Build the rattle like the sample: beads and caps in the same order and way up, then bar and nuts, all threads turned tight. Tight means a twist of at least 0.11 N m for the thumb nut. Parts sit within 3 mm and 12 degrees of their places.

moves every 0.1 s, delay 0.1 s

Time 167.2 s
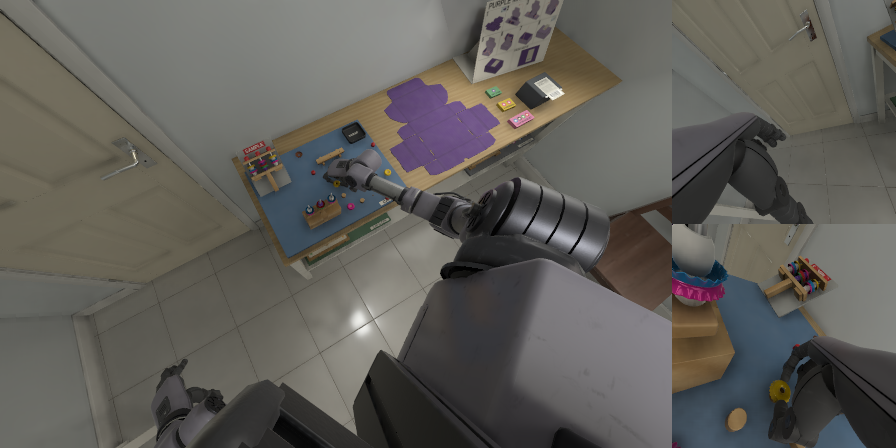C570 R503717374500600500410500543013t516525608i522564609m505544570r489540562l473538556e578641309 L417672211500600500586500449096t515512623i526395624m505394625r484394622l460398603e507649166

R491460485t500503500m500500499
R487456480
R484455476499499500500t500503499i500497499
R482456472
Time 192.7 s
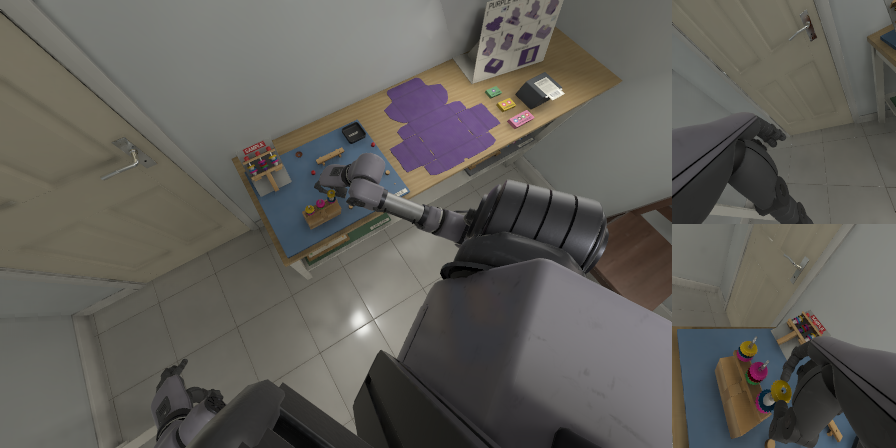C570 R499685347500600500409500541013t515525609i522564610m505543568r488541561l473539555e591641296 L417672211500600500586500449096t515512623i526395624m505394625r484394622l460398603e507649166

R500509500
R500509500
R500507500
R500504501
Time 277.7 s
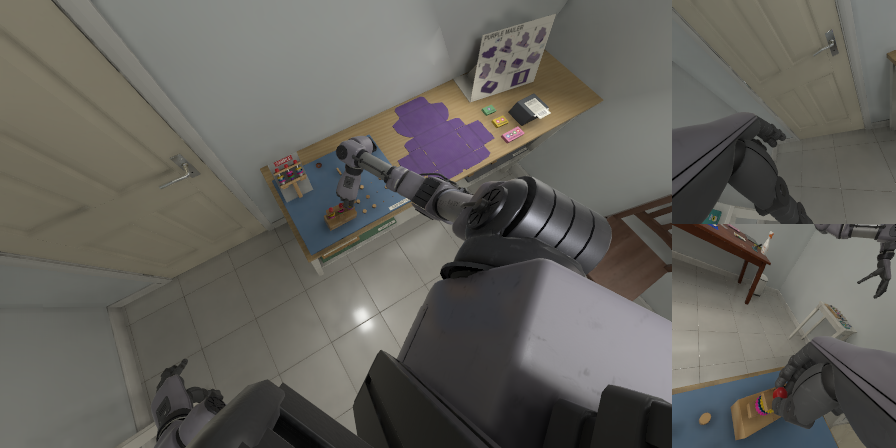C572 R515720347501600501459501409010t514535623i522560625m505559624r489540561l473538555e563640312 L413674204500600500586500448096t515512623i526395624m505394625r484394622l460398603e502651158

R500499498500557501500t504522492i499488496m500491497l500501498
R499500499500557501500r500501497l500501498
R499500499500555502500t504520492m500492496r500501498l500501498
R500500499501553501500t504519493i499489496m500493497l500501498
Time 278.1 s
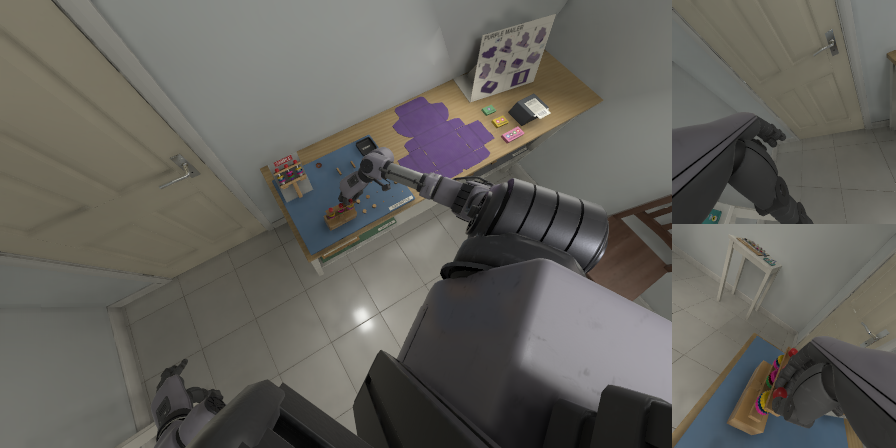C572 R515720347502600500405502468009t514535624i522560625m505559624r488541557l473538553e586636308 L413674204500600500586500448096t515512623i526395624m505394625r484394622l460398603e502651158

R500500499501551501500t503516495i499491497m500495498r500501499
R498500499501549501500t503515495r500501499l500501499
R499500499502547501500t503514495l500501499
R498500499502547500500i499492497m500496498
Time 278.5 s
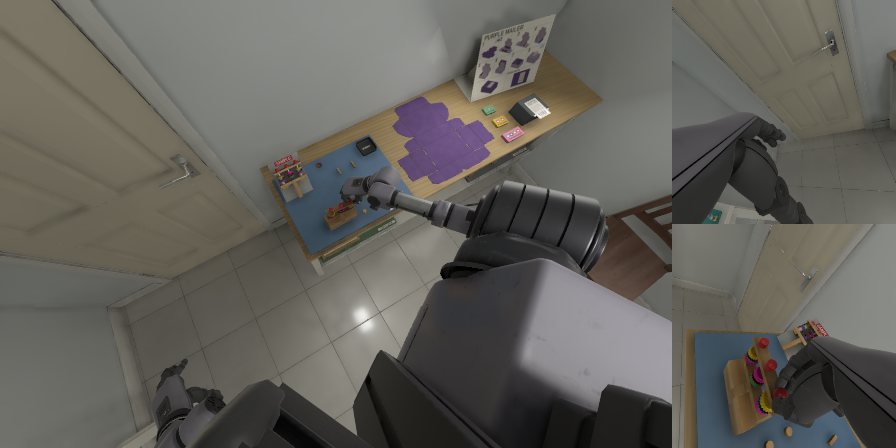C572 R515720347501600499409501541010t515535624i522560625m505559624r488543556l472539551e594639292 L413674204500600500586500448096t515512623i526395624m505394625r484394622l460398603e503651158

R499500500501548500500t502513495
R498500500501550500500
R499500500501554499500t502514495i499491497m500495498
R499500501501556499500t503517494i499490496m500494497
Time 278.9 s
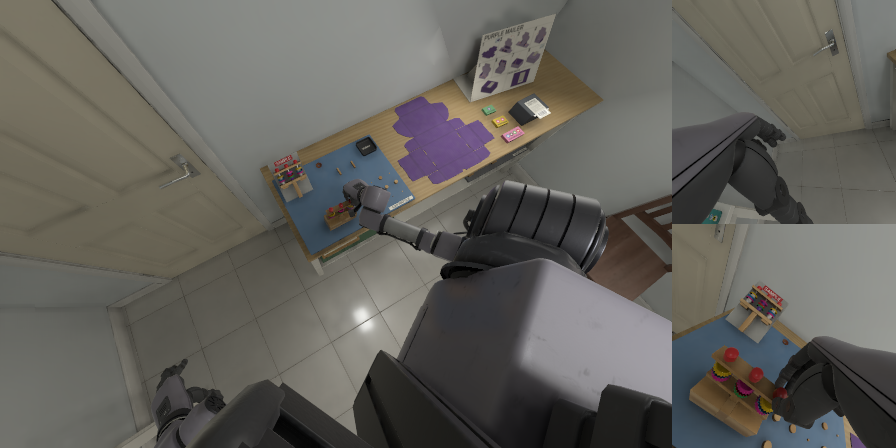C572 R515720347500600498459501591010t515534624i522560625m505559624r488543556l472540551e586646276 L413674204500600500586500448096t515512623i526395624m505394625r484394622l460398603e503651158

R499499501502556499500t503519493i499489496m500493497
R499499501501556499500t503520493
R499499501501556499500i499489496m500493497
R500499501500556499500
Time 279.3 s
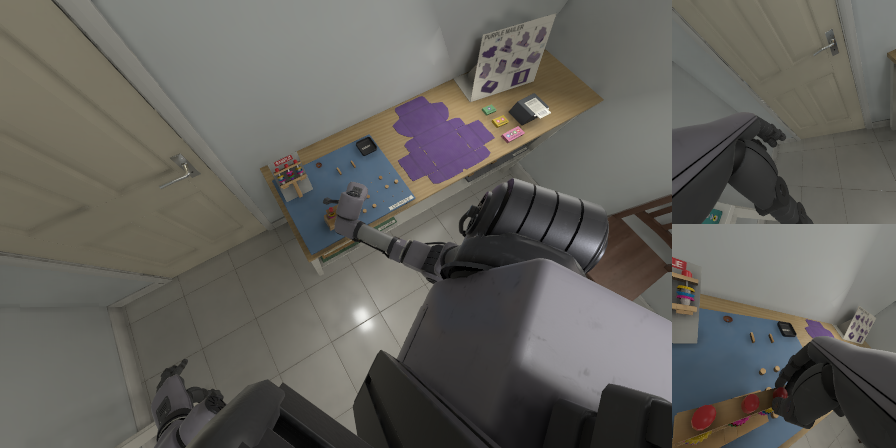C572 R515720347499600499539501592010t514535624i522559625m505559624r488543556l472540551e568651271 L413674204500600500586500448096t515512623i526395624m505394625r484394622l460398603e503651158

R500499501500556499500t504520493
R500499501500555498500t504519493
R500499501499557498500
R501499500499555499500t503518494i499490497
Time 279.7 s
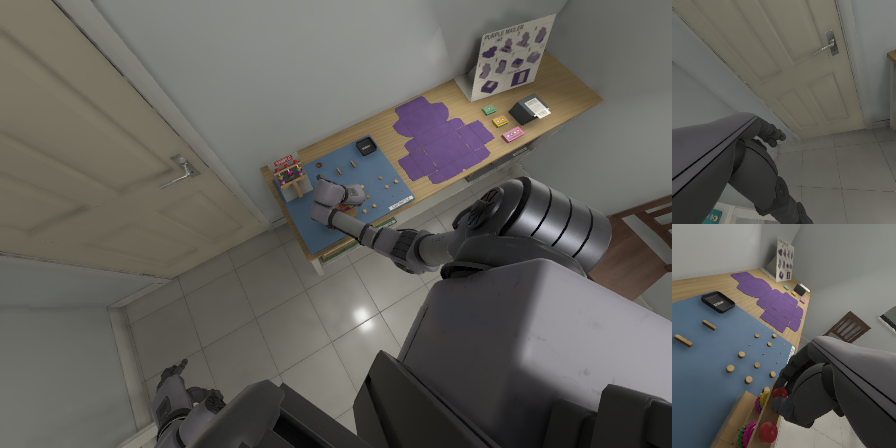C572 R514720347499600501594501533010t515535624i522560625m505559624r488543556l472540551e549651280 L413674204500600500586500448096t515512623i526395624m505394625r484394622l460398603e503651158

R501499500499547499500t503517494m500494498
R501499500499539499500
R501499500499528499500
R501499500499519499500t503516495i499491497
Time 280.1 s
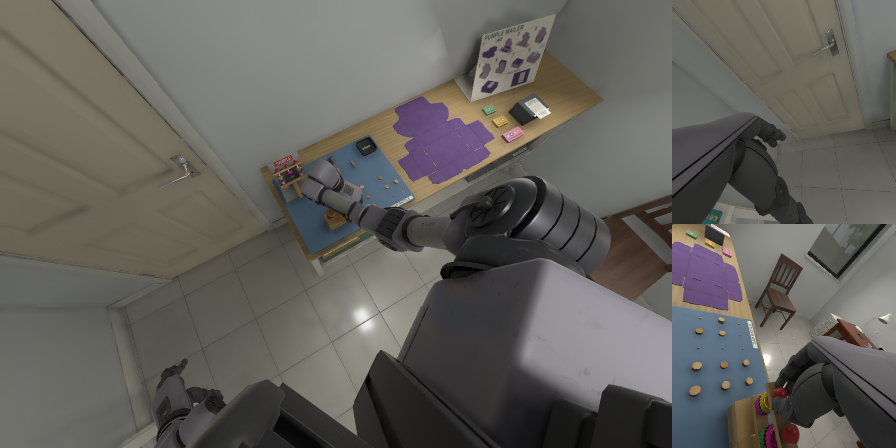C572 R515720347500600501595501469010t515535624i522560625m505559624r488543556l472540551e539647294 L413674204500600500586500448096t515512623i526395624m505394625r484394622l460398603e503651158

R501499500500510500500t503515495m500495498
Rt502509497i500494498m500498499
Rt502508497
Rt502509497
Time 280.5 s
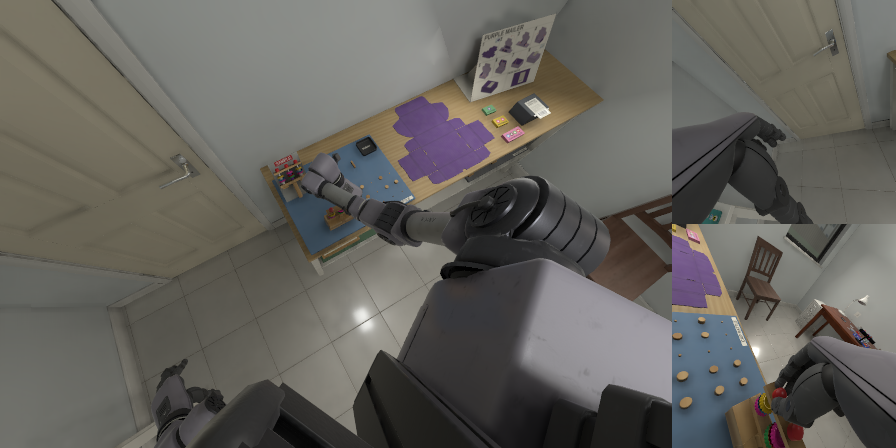C572 R515720347500600500590500457011t515533624i522559625m505559624r488543556l472540551e538646297 L413674204500600500586500448096t515512623i526395624m505394625r484394622l460398603e503651158

R500500500i500495498m500498499
Rt502510497
Rt501505499i500497500m500499500
Rt500499500i500500501m500499500
R500499500500496500500i500501500m500501500
R500500500500490500500t500499500
R500500500500481500500m500502500
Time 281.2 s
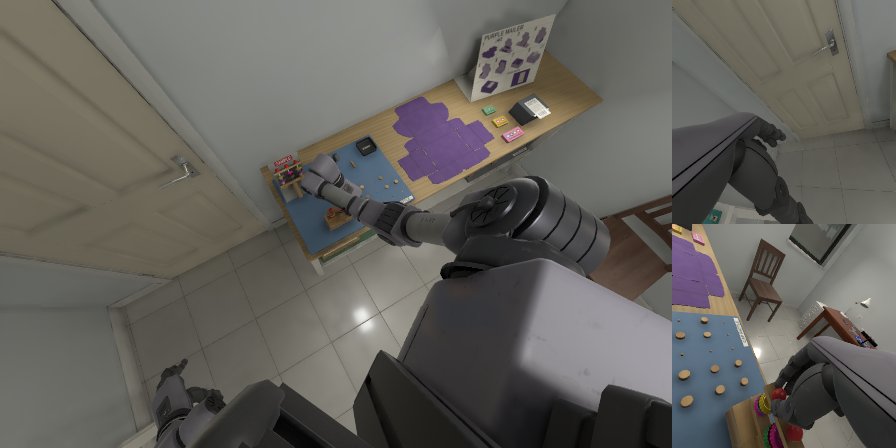C572 R515720347500600500593500464014t515532624i522561625m505560624r488543556l472540551e538646296 L413674204500600500586500448096t515512623i526395624m505394625r484394622l460398603e503651158

R500500500500471500500t500499500i500502500m500502500
R499500500500460500500t500496500i500504500m500504500
R499501499500450500500
R500500499500444500500i500503500r500499503l500499502
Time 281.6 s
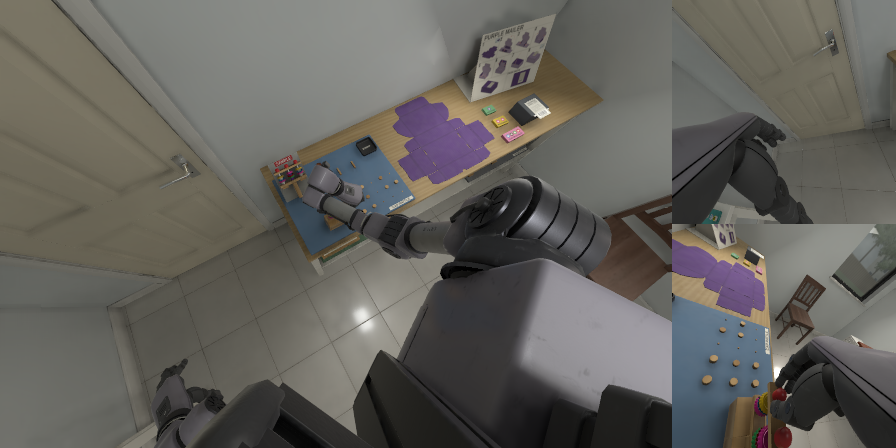C572 R515720347500600500600500509019t515529624i522564625m505563624r488543556l472540551e541649289 L413674204500600500586500448096t515512623i526395624m505394625r484394622l460398603e503651158

R500500499501443500500i500502500m500502501r500499505l500499504
R500500499501443500500r500499505l500499504
R500500499501443500500r500499506l500499505
R500499500501444501500m500501500r500499505l500499504
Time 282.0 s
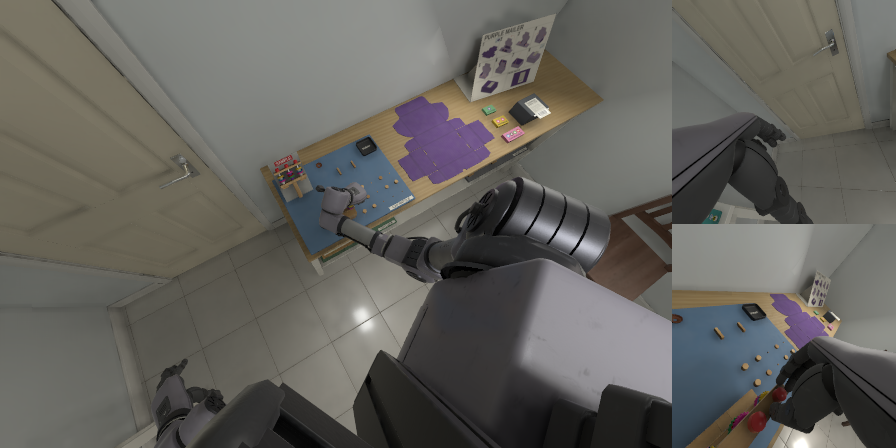C572 R515720347501600499561500580023t515528624i522566625m505565625r488542561l473539554e556652275 L413674204500600500586500448096t515512623i526395624m505394625r484394622l460398603e503651158

R500499500500443501500r500499504l500499504
R500499500500444501500
R500499499500444502500r500499501
R501499499500445502500l500500501
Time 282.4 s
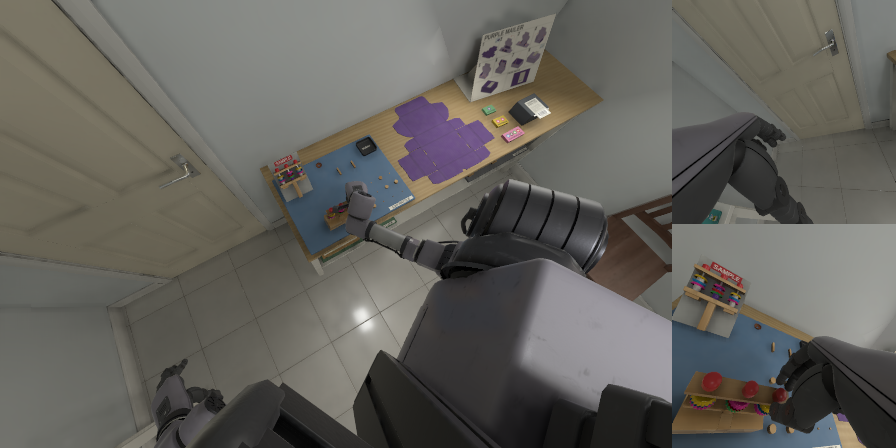C572 R514720347501600500472501596024t515528624i522566625m505566625r489540565l473538559e581648272 L413674204500600500586500448096t515512623i526395624m505394625r484394622l460398603e502651158

R501499500500448501500r500500501
R500499501500451501500
R500499501499453501500
R501500501499452501500
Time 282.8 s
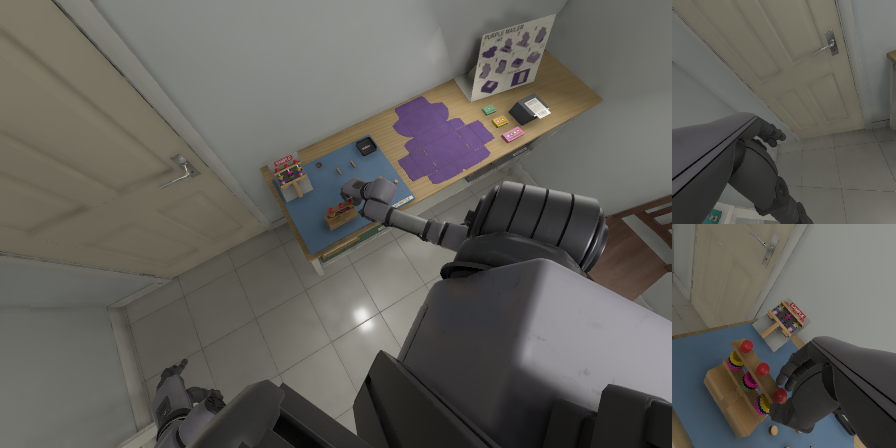C572 R515720347501600501414501551024t515528624i522566625m505566625r489540566l473538560e593641286 L413674204500600500586500448096t515512623i526395624m505394625r484394622l460398603e503651158

R500499500499453501500
R500499500499453501500
R500499501498449500500
R499499501498445500500
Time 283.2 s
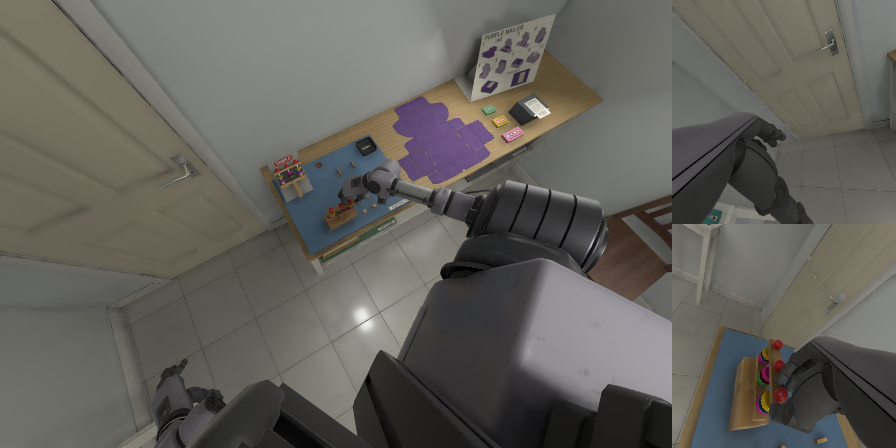C572 R515720346501600501400501492024t515528624i522566625m505566625r489540566l473538560e594637299 L413674204500600500586500448096t515512623i526395624m505394625r484394622l460398603e503651158

R499498501498443501500
R499498501498443501500
R499499500498443500500
R499500499499444499500
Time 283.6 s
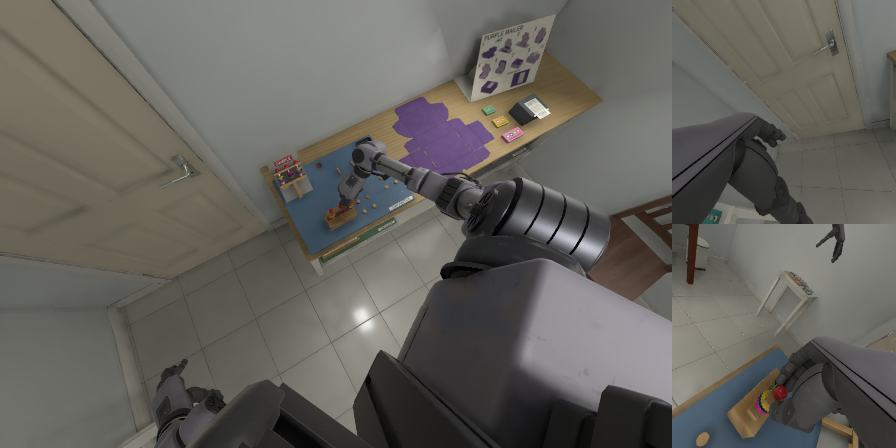C572 R515720347499600501438501421023t515528624i522566625m505565625r489540566l473538560e577638311 L413674204500600500586500448096t515512623i526395624m505394625r484394622l460398603e503651158

R499500500499443499500
R499500500499443498500
R498499500500449498500
R498499500500455499500
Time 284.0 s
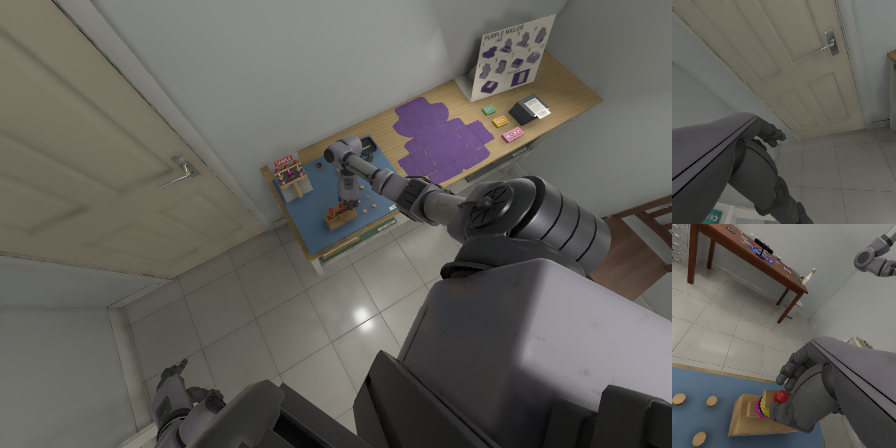C572 R515720347499600500525501403024t515528624i522566625m505566625r489540566l473538560e548642310 L413674204500600500586500448096t515512623i526395624m505394625r484394622l460398603e503651158

R500499500500466499500
R500499500500476498500
R500499500500486499500
hold
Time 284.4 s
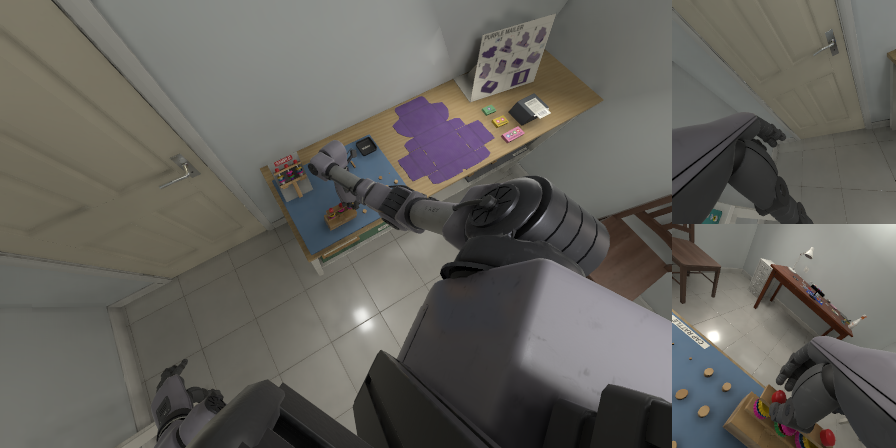C572 R515720347499600500559500419024t515528624i522566625m505566625r489540566l473538560e541643306 L413674204500600500586500448096t515512623i526395624m505394625r484394622l460398603e503651158

R500500500500499499500
hold
hold
hold
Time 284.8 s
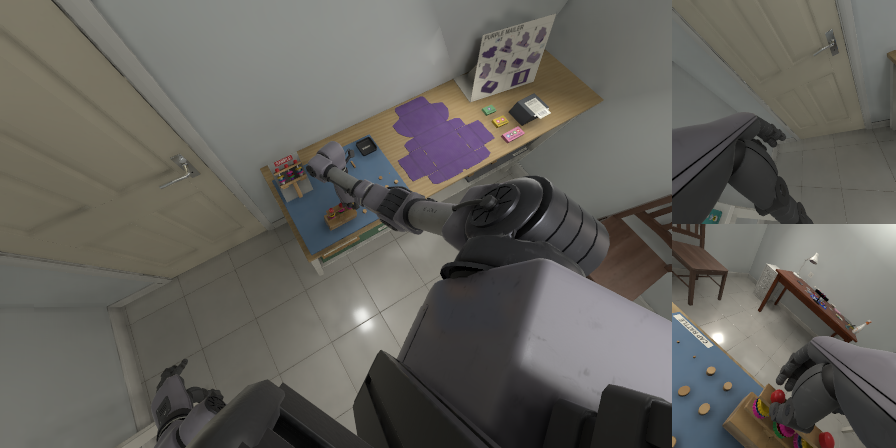C572 R515720347500600500560499420024t515528624i522566625m505566625r489540566l473538560e540643306 L413674204500600500586500448096t515512623i526395624m505394625r484394622l460398603e503651158

Rt500503500i500497500m500497500
Rt500504500i500495500m500496500
Rt500504500m500495500
R500500500500502500500t500504500i500495500m500495500
R500500500500508500500t500504500
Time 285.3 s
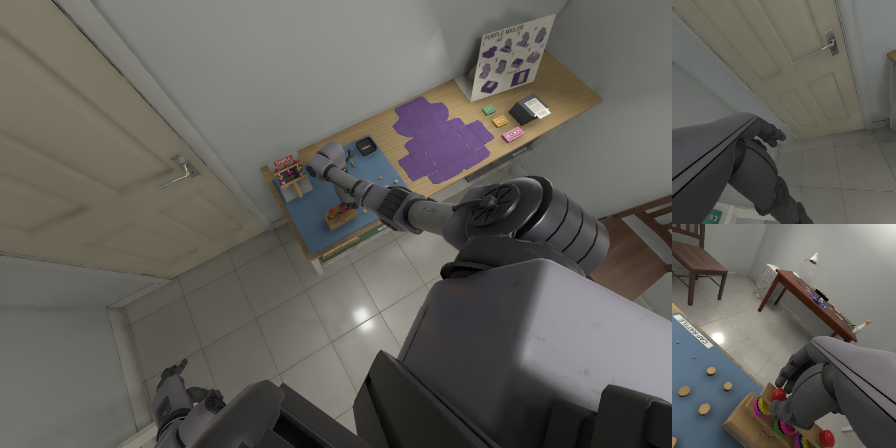C572 R515720347500600500560499420016t515531624i522562625m505562625r489540566l473538560e540643306 L413674204500600500586500448096t515512623i526395624m505394625r484394622l460398603e503651158

R501500500500516500500t501505499i500498499m500498499
R501500500501527500500t502515495i499493497m500495497r500500497l500500498
R501501500500537500500t503523491i499489496m500491495
R501500500500545501500i499489496r500500497l500500497
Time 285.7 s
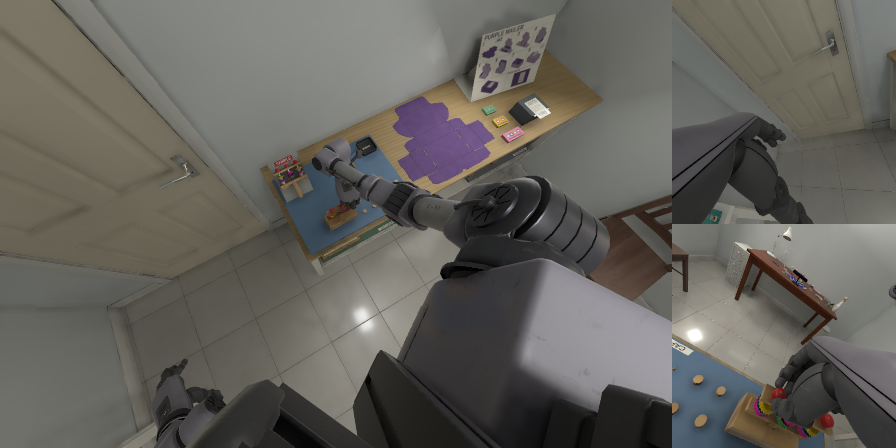C572 R515720347501600501532500405011t515534624i522560625m505559624r489540565l473538559e544642308 L413674204500600500586500448096t515512623i526395624m505394625r484394622l460398603e503651158

R501500499500552501500i499488496m500491497r500500497
R502500498500555501500i499487496r500500497l500500498
R501500499499556501500t504519493i499488496m500492497r500500497l500500498
R500500498499557501500t504518494m500493497r500500497l500500498
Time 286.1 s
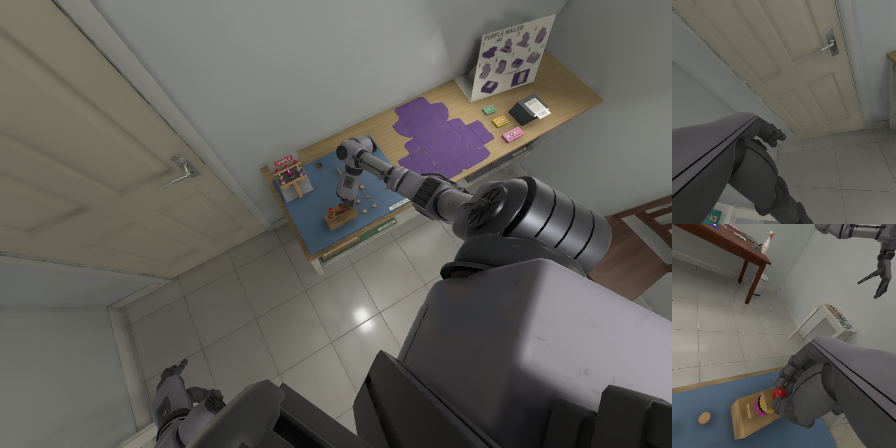C572 R515720347501600501458501409009t514534624i522560625m505558624r489540561l473538556e563640312 L413674204500600500586500448096t515512623i526395624m505394625r484394622l460398603e503651158

R500500499500555501500t504516495i499491497m500494498l500500498
R500500499500556501500t503514495i499492497m500496498r500501497l500501498
R500501499501555501500t503512496i499493498l500501498
R500501498501553501500t502511497i499494498m500497499l500501498
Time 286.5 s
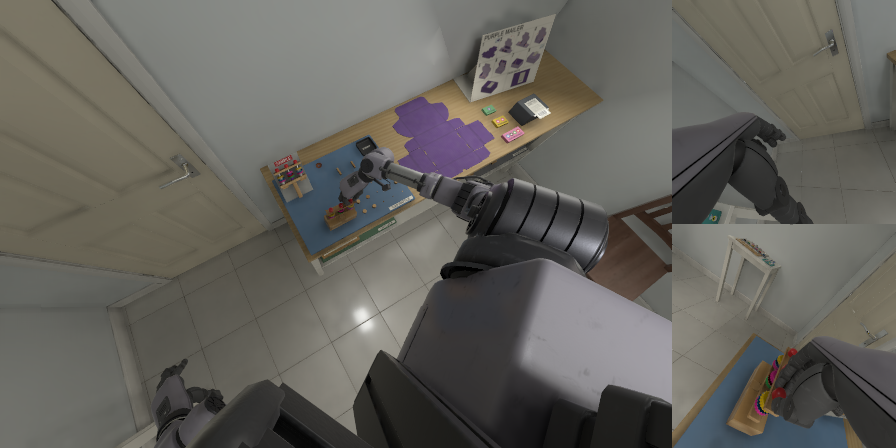C572 R515720347501600500405501470010t515534624i522560625m505558624r488541558l473538553e586636308 L413674204500600500586500448096t515512623i526395624m505394625r484394622l460398603e502651158

R500500498501550501500i499493498r500501499l500501498
R499500499501549501500
R499500499501547501500r500501499l500501499
R499500499501547500500
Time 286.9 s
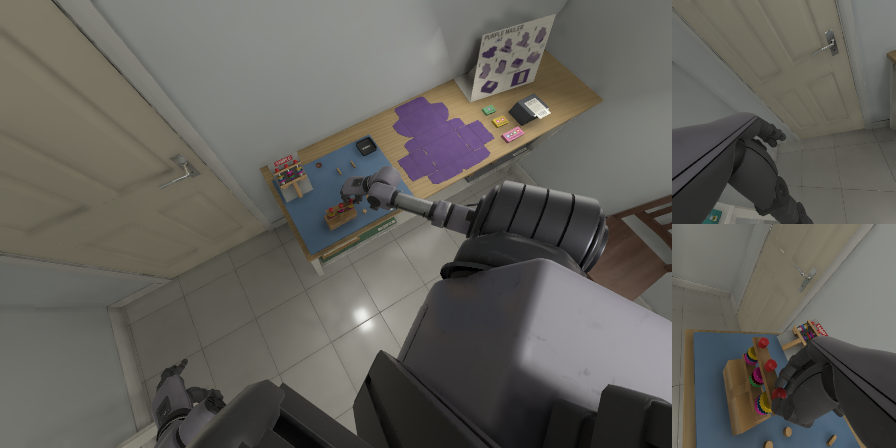C572 R515720347500600499413501549011t514534624i522560625m505558625r488542556l472540551e593641287 L413674204500600500586500448096t515512623i526395624m505394625r484394622l460398603e503651158

R499501499501548500500t503509497i499494498m500497499
R498501500501550500500m500498499r500501500
R498500500501553499500t503508497
R498500500501555499500
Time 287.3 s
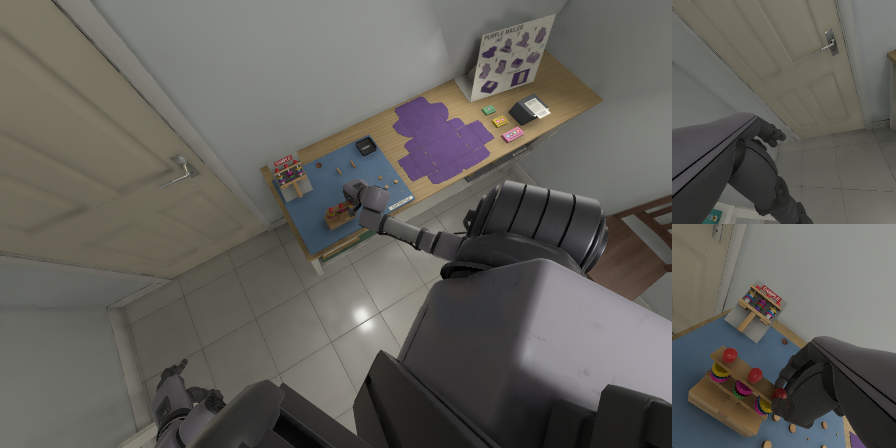C572 R515720347500600498460501592011t515533624i522560625m505558625r488543556l472540551e586646276 L413674204500600500586500448096t515512623i526395624m505394625r484394622l460398603e503651158

R499500500501555499500t502511497m500497499
R499500500501555499500t502514495i499492497m500496498
R499500500501556499500t503516495i499491497m500495498
R499500501500556499500
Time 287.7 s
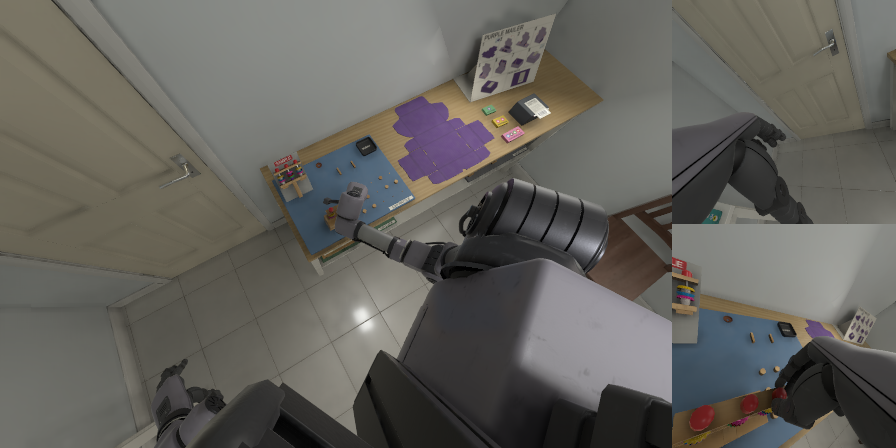C572 R515720347499600500538501592010t514534624i522560625m505558624r488543556l472540551e568651271 L413674204500600500586500448096t515512623i526395624m505394625r484394622l460398603e503651158

R499500501500557499500
R500500501500557498500t503516495
R500500500499555498500
R500499500499554499500
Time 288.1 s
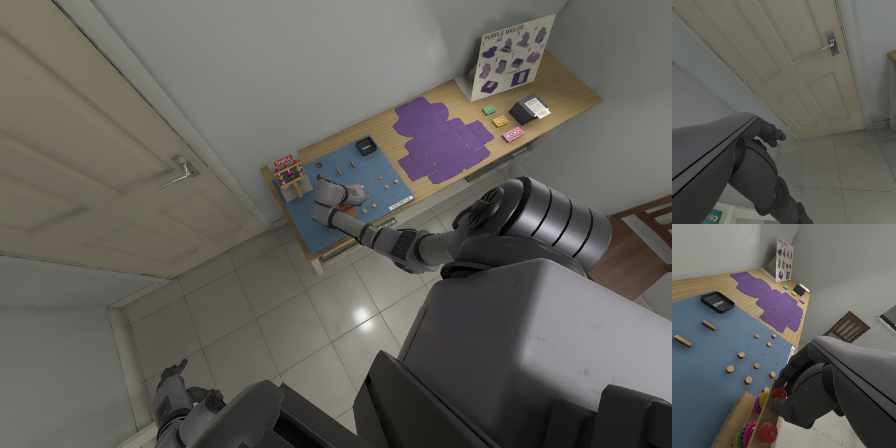C572 R515720347499600501597501524010t515534624i522560625m505558624r488543556l472540551e545651284 L413674204500600500586500448096t515512623i526395624m505394625r484394622l460398603e503651158

R501499500499549499500t503514495m500496498
R501500500499539499500
R501499500499529499500t503513496i499492497
R500499499499519500500m500497499
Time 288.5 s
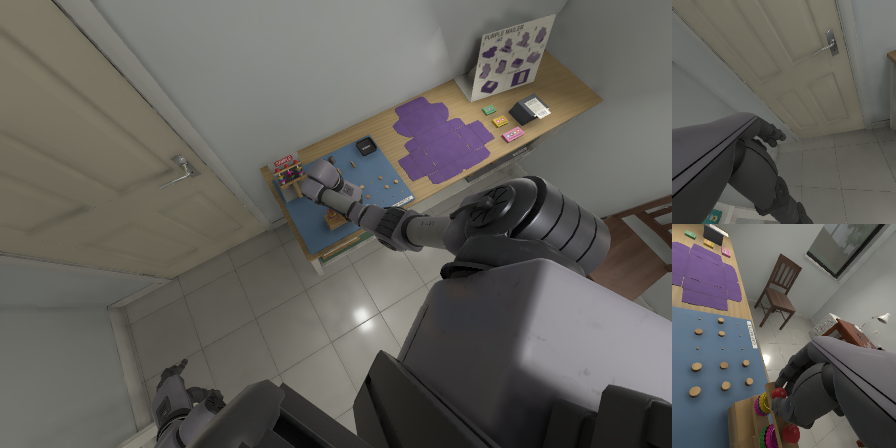C572 R515720347500600501595500469010t515534624i522560625m505558624r488543556l472540551e539647294 L413674204500600500586500448096t515512623i526395624m505394625r484394622l460398603e503651158

R500499500500510500500t503511497i499493498
Rt503510497m500498499
Rt502509497i499494498m500498499
hold
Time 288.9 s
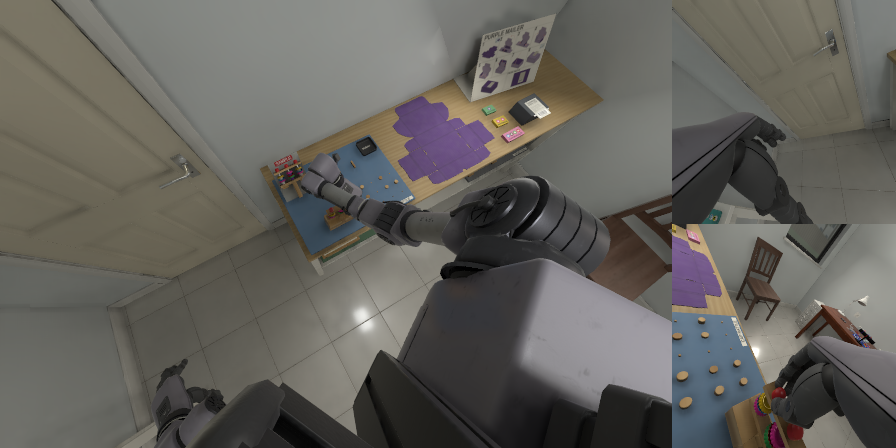C572 R515720347500600500590500457011t515533624i522560625m505558624r488543556l472540551e538646297 L413674204500600500586500448096t515512623i526395624m505394625r484394622l460398603e503651158

Rt501506499i500496499m500499500
R500500500t501502500i500499500
R500500500500498500500t501500500i500501500m500501500
R500501500500493500500
R500501499500486500500t500499500i500501500m500501500
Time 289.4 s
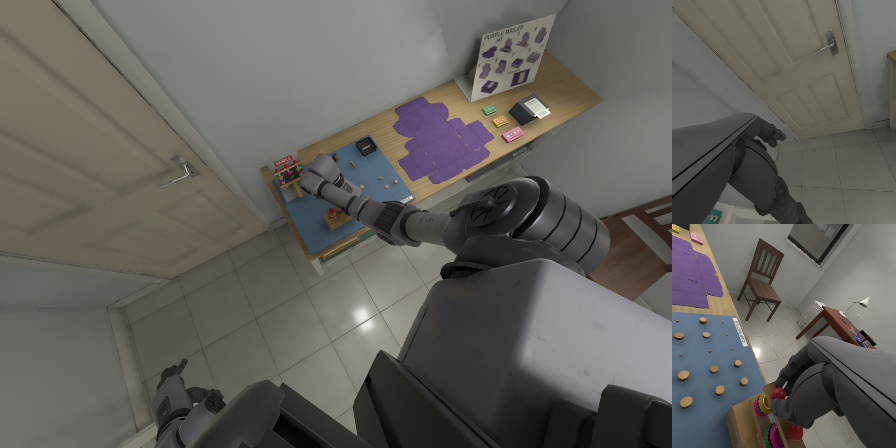C572 R515720347500600500591500460013t515532624i522561626m505559625r488543556l472540551e538646297 L413674204500600500586500448096t515512623i526395624m505394625r484394622l460398603e503651158

R500500499500476500500i500501500m500501500
R500500500500466500500t500496500i500504500m500504500
R500500500500454500500t500495500i500504500m500505500
R500500499500446500500t500497500i500504500r500499502l500499502
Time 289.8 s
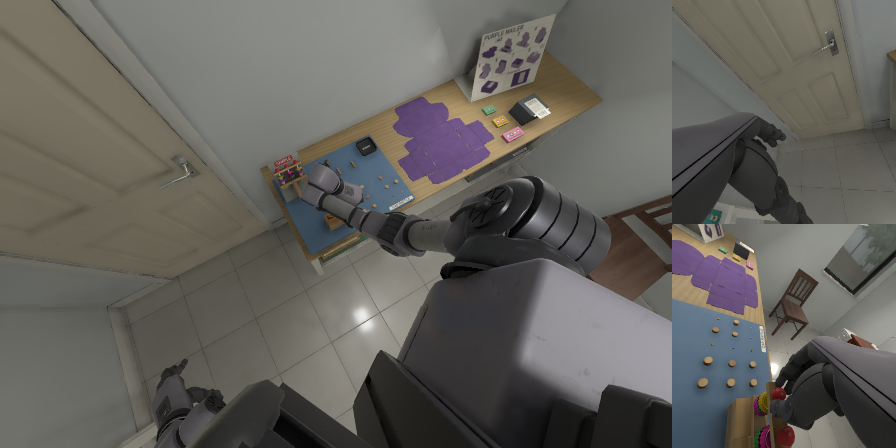C572 R515720347500600500600500500018t515530624i522564625m505562625r488543556l472540551e540648291 L413674204500600500586500448096t515512623i526395624m505394625r484394622l460398603e503651158

R500500498500442500500m500503500r500499505l500499504
R500500499501441500500r500499505l500499504
R500499500501441501500r500499505l500499505
R500499500500441501500m500501501r500499505l500499504
